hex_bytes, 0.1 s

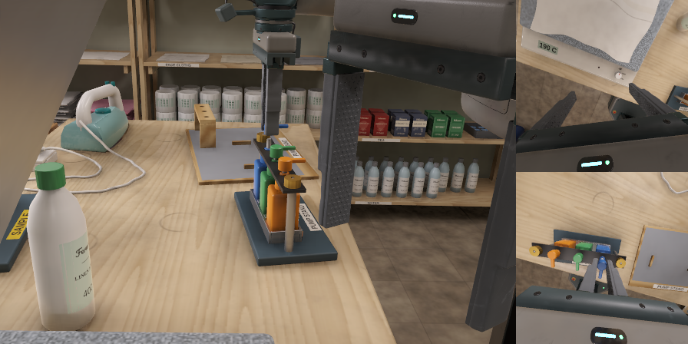R 29 248 865, 0 100 0, -19 0 98, 21. L 101 169 296, 0 100 0, -51 0 86, 128. Base. Camera 1278, 1 36 93, 100 -3 0

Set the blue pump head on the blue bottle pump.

80880082D7FE7FF7F1E9D800800800800800800000800800800
